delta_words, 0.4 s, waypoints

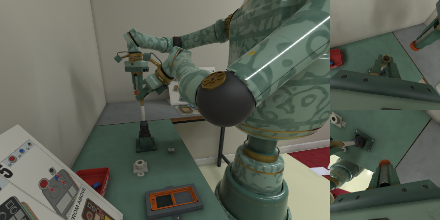R -131 143 739, 1 100 0, -80 0 60, 22. L -99 153 604, -69 64 34, 43 0 90, 17. Base. Camera 374, -1 33 94, 100 2 0

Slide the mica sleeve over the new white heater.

R right 0 tipaway 0 close 6 L left 2 down 4 away 2 tipaway 0 close 4 B500500500
